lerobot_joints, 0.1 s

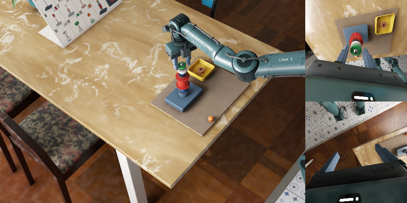R joints 95 7 -77 113 100 -100 108, 286 40 364, 0 0 -100, 0 100 0, 110. L joints 71 46 -59 47 68 -93 166, 568 477 217, 0 1 -100, -19 -98 -1, 43. Torso joints 466. Camera -449 1240 1573, 54 -32 -78, -60 -79 -9
{"right_j1.pos": 95.3, "right_j2.pos": 6.8, "right_j3.pos": -76.8, "right_j4.pos": 113.3, "right_j5.pos": 100.4, "right_j6.pos": -100.5, "right_j7.pos": 108.1, "right_grip.pos": 100, "left_j1.pos": 70.9, "left_j2.pos": 45.9, "left_j3.pos": -59.0, "left_j4.pos": 46.9, "left_j5.pos": 68.5, "left_j6.pos": -92.8, "left_j7.pos": 165.9, "left_grip.pos": 39, "t1.pos": 466.0}

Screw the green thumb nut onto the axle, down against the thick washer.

{"right_j1.pos": 95.3, "right_j2.pos": 6.8, "right_j3.pos": -76.8, "right_j4.pos": 113.3, "right_j5.pos": 100.4, "right_j6.pos": -100.5, "right_j7.pos": 108.1, "right_grip.pos": 100, "left_j1.pos": 70.9, "left_j2.pos": 45.9, "left_j3.pos": -59.0, "left_j4.pos": 46.9, "left_j5.pos": 68.4, "left_j6.pos": -92.8, "left_j7.pos": 165.9, "left_grip.pos": 3, "t1.pos": 466.0}
